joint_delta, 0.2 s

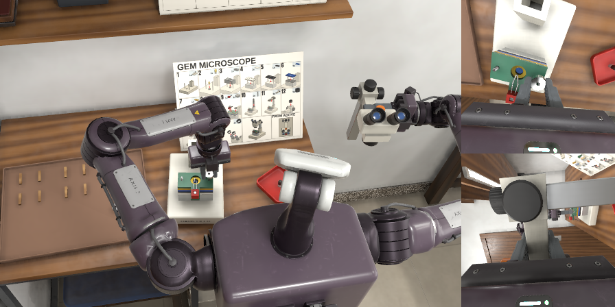R joints 39 80 -34 80 -64 79 120, 482 -348 345, 15 99 0, 0 0 -100, 30. L joints 106 25 -112 99 -73 12 166, 475 84 151, 0 -1 -100, 4 -100 1, 23. Torso joints 829. Base. Camera -357 224 1404, 58 -14 -81, -17 -98 4

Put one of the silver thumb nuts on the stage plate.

R498499507500497500503470 L496495498494502496499477 B500500500
